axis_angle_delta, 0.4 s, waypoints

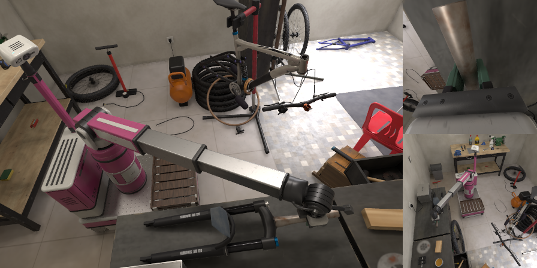R 860 -646 927, 14 3 -99, -3 -100 -4, 28. Camera 519 -916 1775, -1 65 -76, 99 -10 -9

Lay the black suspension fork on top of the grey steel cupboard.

position: 0.2 0.0 -5.9; rotation: 0.12 0.99 0.01 5.1; gripper: 0.0
